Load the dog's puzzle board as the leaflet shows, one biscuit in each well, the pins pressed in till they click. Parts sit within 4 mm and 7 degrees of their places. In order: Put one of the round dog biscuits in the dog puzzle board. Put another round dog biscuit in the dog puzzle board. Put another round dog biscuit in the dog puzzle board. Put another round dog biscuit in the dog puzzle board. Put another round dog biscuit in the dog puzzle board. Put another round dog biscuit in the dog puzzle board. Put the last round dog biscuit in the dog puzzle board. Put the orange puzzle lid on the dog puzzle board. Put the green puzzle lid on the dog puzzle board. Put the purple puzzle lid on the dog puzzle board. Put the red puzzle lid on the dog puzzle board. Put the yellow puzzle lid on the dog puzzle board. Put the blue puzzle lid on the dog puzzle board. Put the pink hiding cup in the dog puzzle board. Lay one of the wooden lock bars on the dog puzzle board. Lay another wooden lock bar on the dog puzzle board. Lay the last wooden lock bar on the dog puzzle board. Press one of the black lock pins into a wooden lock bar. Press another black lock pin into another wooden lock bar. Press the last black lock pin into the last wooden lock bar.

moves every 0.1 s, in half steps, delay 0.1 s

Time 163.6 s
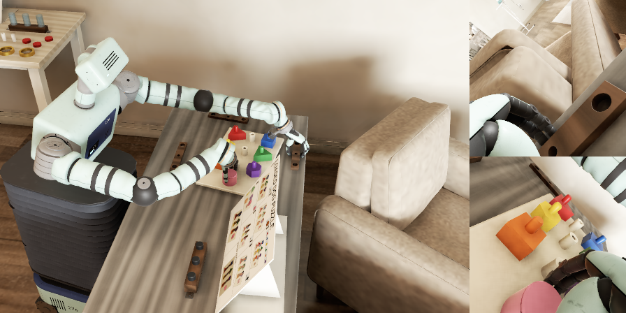C538 R495802605501600499534500594048t513506605i518568605m503567606e429763540 L559811647501600500401500514032t513483604i518439605m503439605e468771680

Rt500499500i500502500m500502500 Lt500496500i500505500m500505500
Rt500498500i500503500m500503500 Lt500496500i500505500m500505500
R497496499t500495500i500506500m500507500 Lt500499500i500501500m500501500
Rt500493500i500508500m500509500 Lt501491498i499504499m500502499
Rt500496500 Lt501483495i499509497m500504498
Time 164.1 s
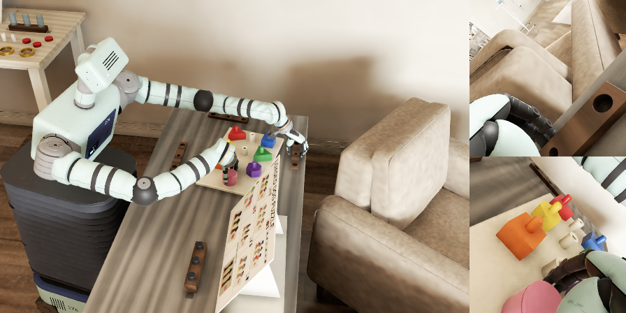C538 R495803605501600499534500594062t513501605i518575605m503575606e429763540 L559811647500600500401500514026t513481604i518442605m503442605e468771680

Rt500499500 Lt502477493i499513496m501507497
R497494499 L494494499t502479494
R497482499 L494482499500504500500i500514496m501508498
R496468498 L494468499500510500500
R494450494 L493456500500520500500t501479494
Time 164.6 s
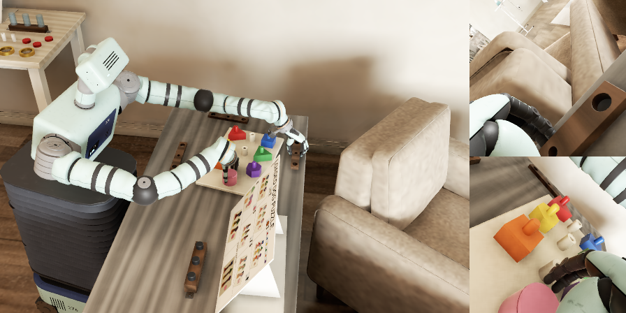C538 R495799605501600499534500594064t513501605i518577605m503578606e430761540 L559808647500600500402500518025t513480604i518443605m504442605e468770681

R493436488500498500500 L488450500500532500500
R489428467e499460479 L478444499500542500500
R483432445 L471438499500550500500
R476452423501498502500 L461440498500552500500
R473476411 L451446497498552501500
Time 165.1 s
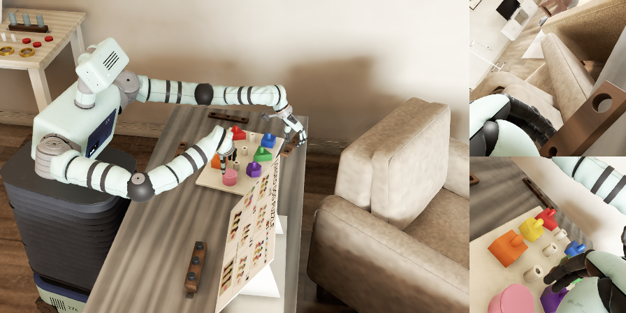C538 R492783594501600499533500595064t513501605i518577605m503578606e427753530 L554794647501600500417501555025t512480604i518443605m504442606e468766687

R476492419 L441458496499554503500
R482498436 L435468498501554502500
R487500456499498503500 L433480499498554501500
R491498475 L431486498499554503500
R494496490 L429492499499554503500
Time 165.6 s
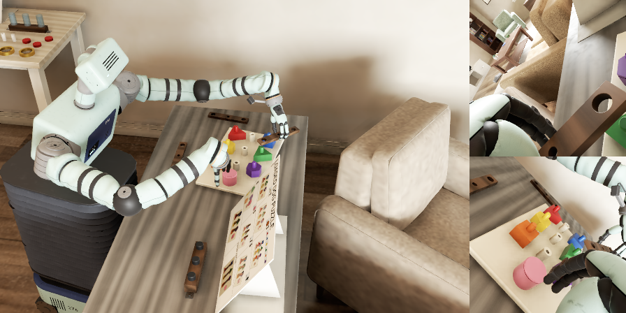C538 R488783579500600499532500595064t513501605i518577605m503578606e421754520 L537787646501600500454500589025t512480604i518443605m504442606e465768695

R495496496 L430496496499554503500t503479494m499508497
L430498496499554503500
L431500498501554502500
L431504498501554502500
L431506495500552504500
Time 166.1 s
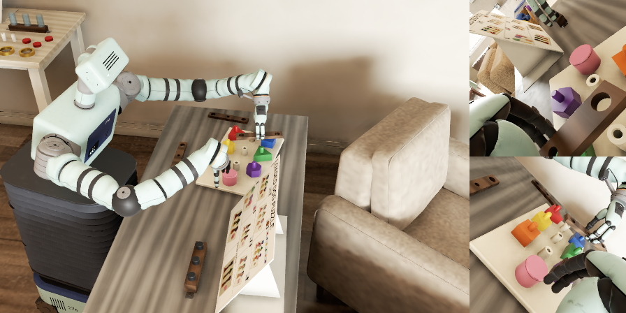C538 R488783578500600499532501595064t513501605i518577605m503578606e421754519 L519787646502600500504500600024t513480604i518443605m503443605e462771701

L441510496500544504500
L457512498501534502500
L471512499501524502500
L483510499501514502500
L492504498
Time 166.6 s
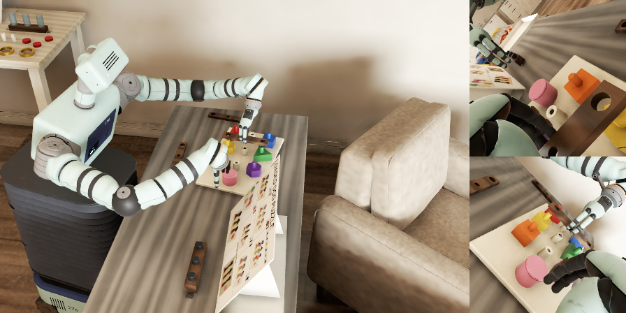C538 R488783578500600499532501595064t513501605i518577605m503578606e421754519 L508791645500600500533500594024t513480604i518443605m503443605e461773702

hold
L497498499
hold
hold
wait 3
L500496500
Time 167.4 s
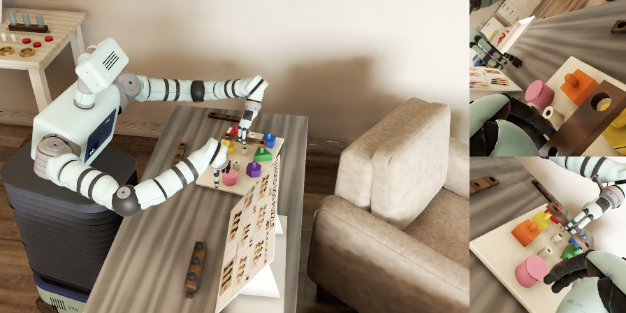C538 R488783578500600499532501595064t513501605i518577605m503578606e421754519 L509792645500600500533500594024t513480604i518443605m503443605e461773702

hold
L497496499t501479493
hold
L497500499500502500500
L496508500497504499500
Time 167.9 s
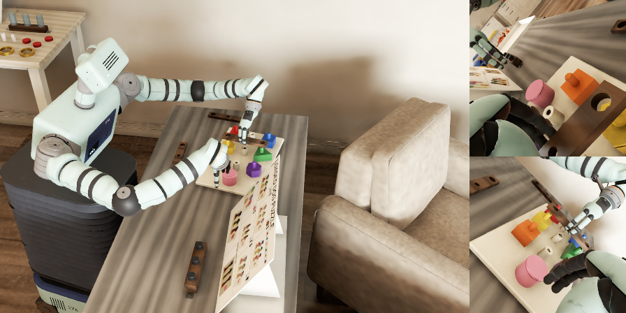C538 R488783578500600499532501595064t513501605i518577605m503578606e421754519 L509792645500600500534500594024t513480604i518443605m503443605e461773702

L494516499
L496518498
L497518499
L497516499
L497512499
